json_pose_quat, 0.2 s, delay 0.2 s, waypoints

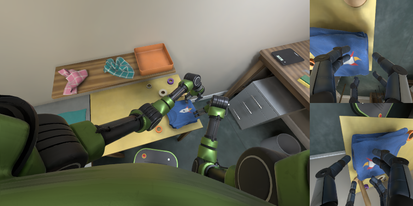R 450 -265 96, -2 37 -93, -47 82 33, 51, tips 0 -35 146, 12 34 147, -12 34 147. L 545 -213 102, -12 3 -99, 24 -97 -6, 52, tips 0 35 146, 12 -34 147, -12 -34 147. Base. Camera 97 6 876, 45 6 -89, 13 -99 0
{"right": {"position": [0.450, -0.265, 0.096], "rotation": [0.035, -0.239, 0.953, 0.183], "gripper": 0.051, "thumb": [0.000, -0.035, 0.146], "index": [0.012, 0.034, 0.147], "middle": [-0.012, 0.034, 0.147]}, "left": {"position": [0.545, -0.213, 0.102], "rotation": [0.023, -0.990, -0.123, 0.057], "gripper": 0.052, "thumb": [0.000, 0.035, 0.146], "index": [0.012, -0.034, 0.147], "middle": [-0.012, -0.034, 0.147]}, "base": [0.000, 0.000, 0.000]}

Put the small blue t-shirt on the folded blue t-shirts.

{"right": {"position": [0.449, -0.264, 0.101], "rotation": [0.035, -0.239, 0.953, 0.184], "gripper": 0.053, "thumb": [0.000, -0.034, 0.146], "middle": [-0.012, 0.035, 0.147]}, "left": {"position": [0.545, -0.212, 0.107], "rotation": [0.024, -0.990, -0.123, 0.058], "gripper": 0.053, "thumb": [0.000, 0.034, 0.146], "index": [0.012, -0.035, 0.147]}, "base": [0.000, 0.000, -0.001]}
